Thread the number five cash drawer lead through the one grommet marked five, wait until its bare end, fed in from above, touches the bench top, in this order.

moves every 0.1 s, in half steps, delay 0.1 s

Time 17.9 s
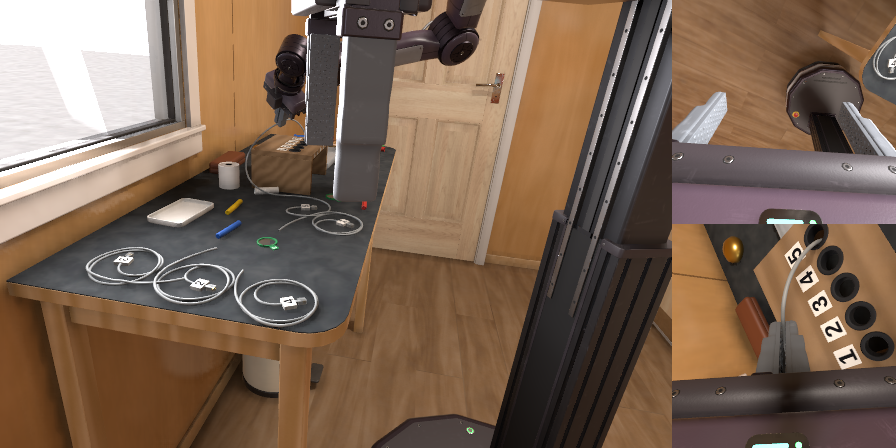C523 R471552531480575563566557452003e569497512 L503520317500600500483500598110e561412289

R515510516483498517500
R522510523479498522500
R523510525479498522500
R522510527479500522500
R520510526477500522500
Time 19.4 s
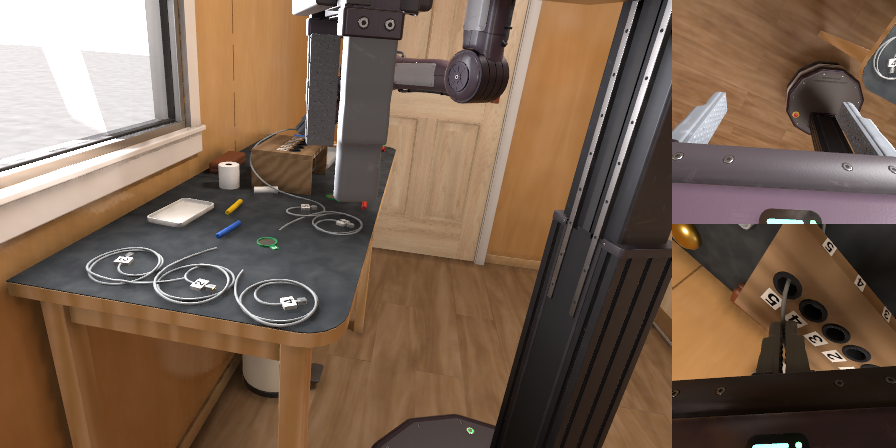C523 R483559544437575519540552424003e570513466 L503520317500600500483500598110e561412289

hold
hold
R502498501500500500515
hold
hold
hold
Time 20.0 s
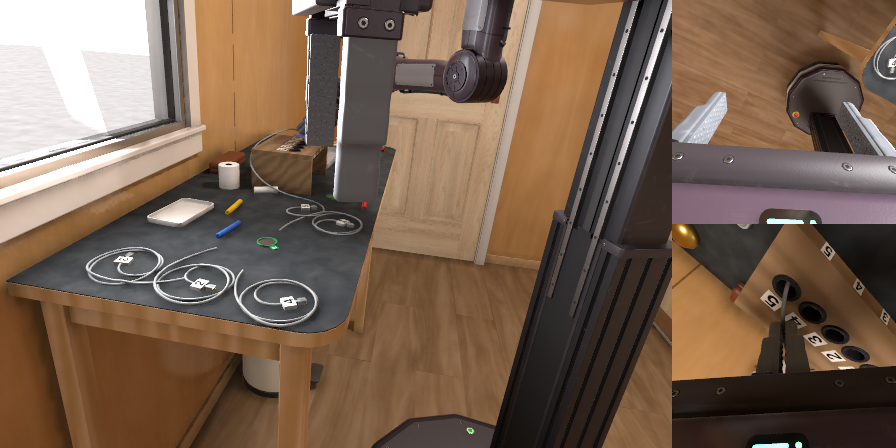C523 R483559544437575518540552424003e570513466 L503520317500600500483500598110e561412289

hold
hold
R504496499500500500510
R518482496
R534466487500498500518
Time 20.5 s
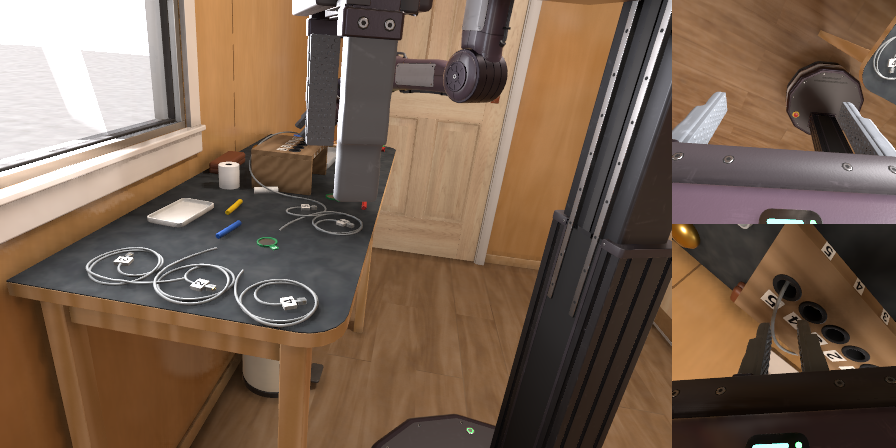C523 R484559544437575518540552424028e570513465 L503520317500600500483500598110e561412289

R548466468510488497500
R553474453517480495500
R534486465512486496500e555494490
R513494488e557494525
R502500501e555492543
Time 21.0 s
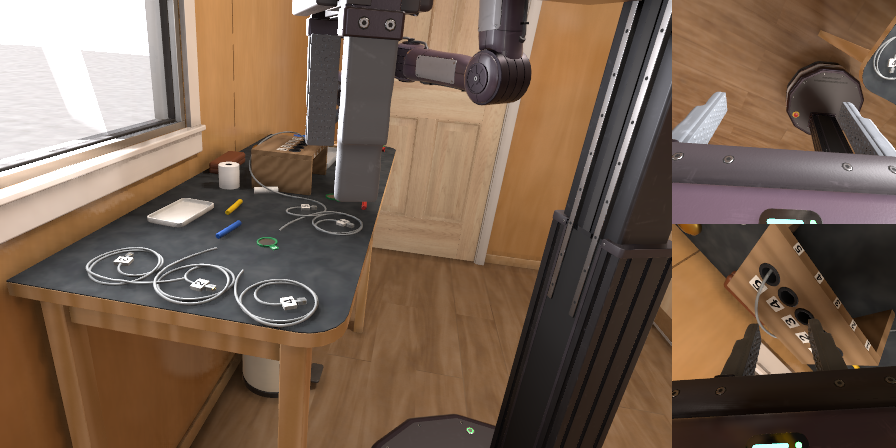C523 R494552536437576519548557433046e582512462 L503520316500600500483500598110e561412289

Re551488546
Re549484547
R505500498500498500515e550480544
R520506469512484496500e557478512
R538512437526468492531e568472471
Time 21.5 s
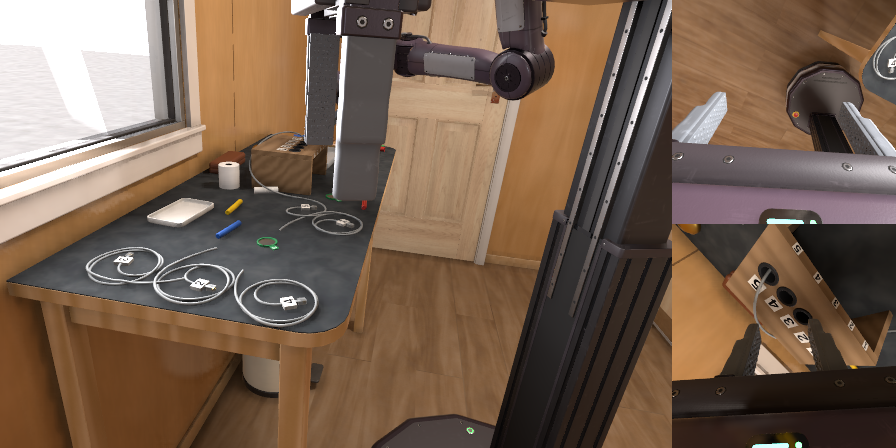C523 R495552535438576518550557435046e597507471 L503520317500600500483500598110e561412289

R546514419531460490500
R546514419534460489540e575456463
R544516425532462488536e584444492
R545516429529464489532e573442497
R540516438527466491500e561444503
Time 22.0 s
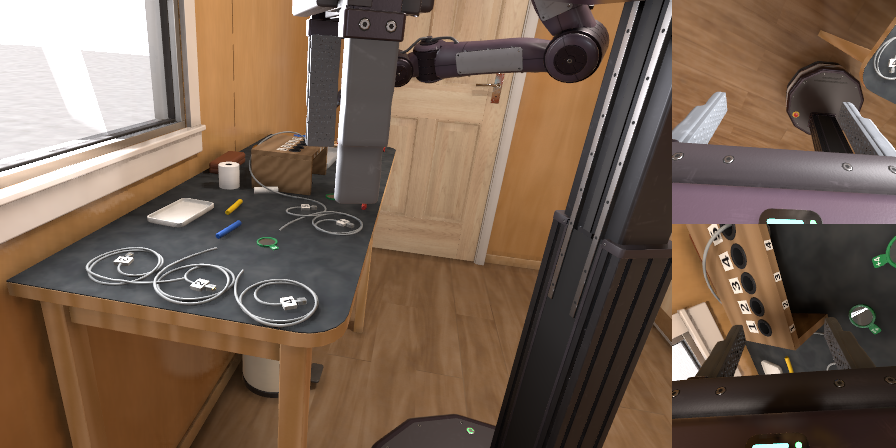C523 R506557514439577519573564476092e619494464 L503520316500600500483500598110e561412289

R535514445524470492511e547452506
R528510451520474492500e533464497
R523508459517480495500e522476487
R514506478510488497500
hold
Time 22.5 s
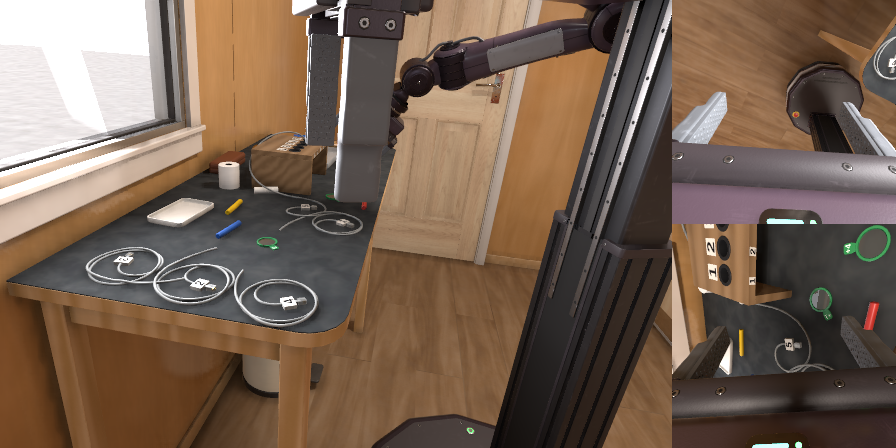C523 R514560500440577519580560508110e628485463 L503520317500600500483500598110e561412289

R502500501500500500500
R501500503
hold
hold
hold
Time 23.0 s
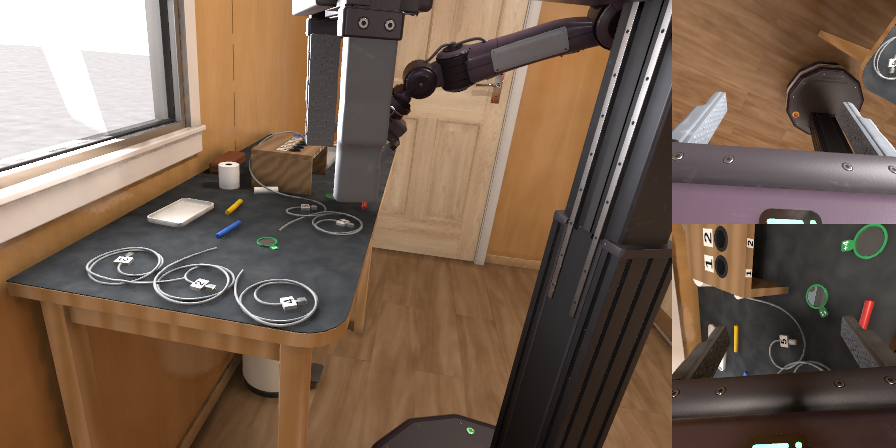C523 R515560500440577520580560508110e628485463 L503520317500600500483500598110e561412289

R501500503
hold
hold
R501500503
hold
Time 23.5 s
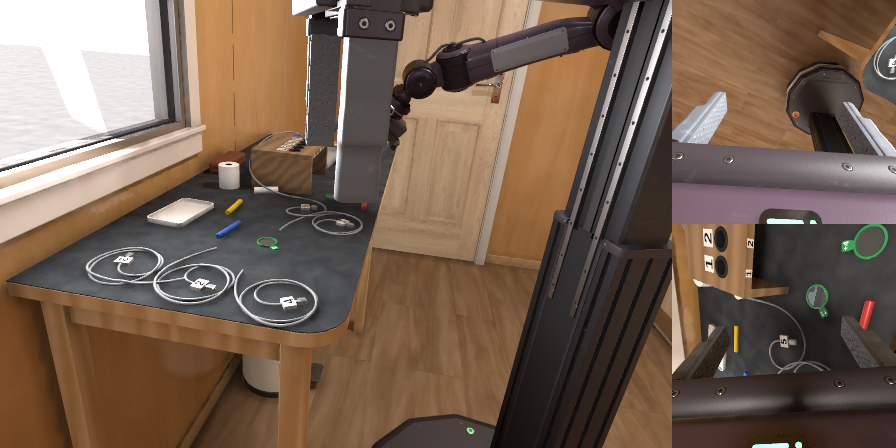C523 R515560500440577520580560508110e627485463 L503520317500600500483500598110e561412289

hold
hold
hold
hold
hold
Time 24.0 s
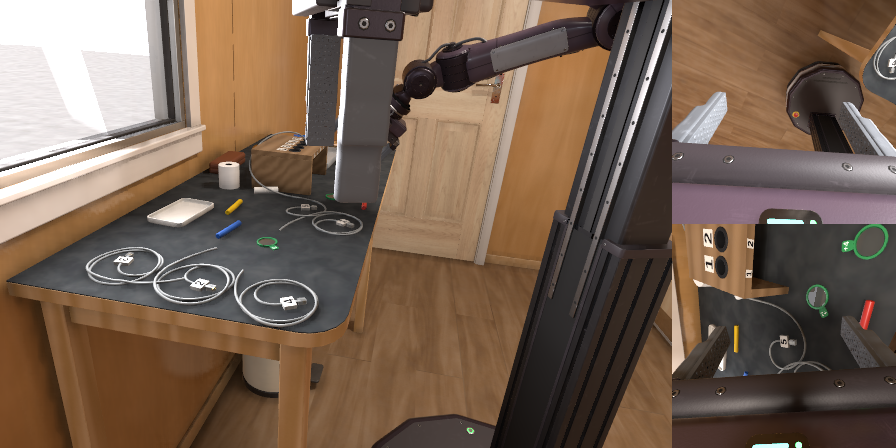C523 R515560500440577520580560508110e627485463 L503520317500600500483500598110e561412289

hold
hold
hold
hold
hold
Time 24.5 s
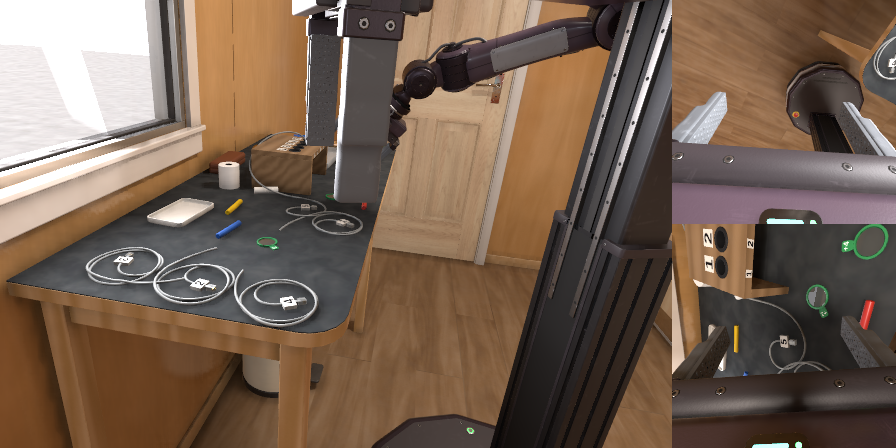C523 R515560500440577520580560508110e627485463 L503520317500600500483500598110e561412289

hold
hold
hold
hold
hold
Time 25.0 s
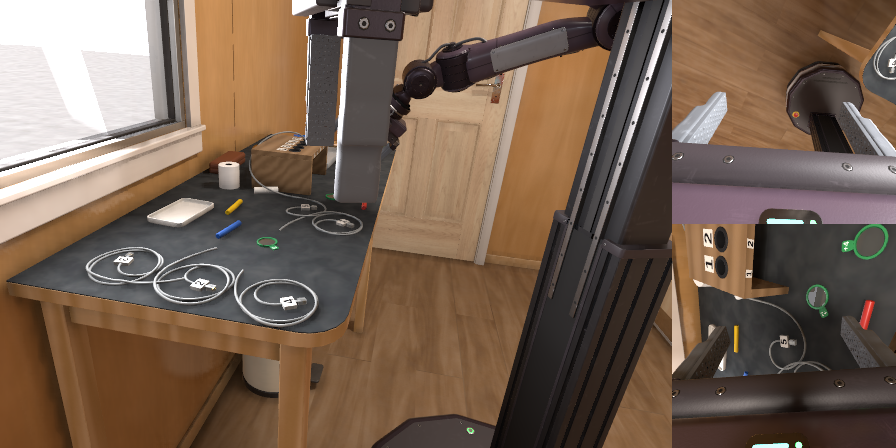C523 R515560500440577520580560508110e627485463 L503520317500600500483500598110e561412289

done
